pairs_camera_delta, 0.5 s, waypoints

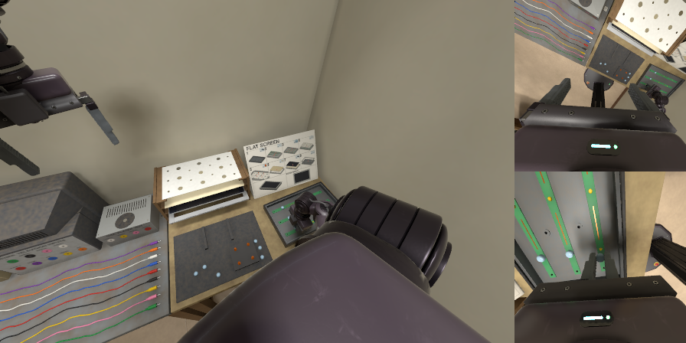R 184 259 804, 0 68 73, 35 69 -63, 15. L -330 -37 310, 0 68 73, 73 -50 46, 110. Base. Head -43 47. Camera 806, 0 -68 -73

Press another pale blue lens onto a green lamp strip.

R: position x=+6 y=+15 z=+18 grip=-14 | L: position x=+1 y=+0 z=+0 rotation rx=-0.1 ry=+0.0 rz=+0.0 | base forward=+0 left=+0 turn_left=+0.0 | head pan=+0.1 tilt=+0.0
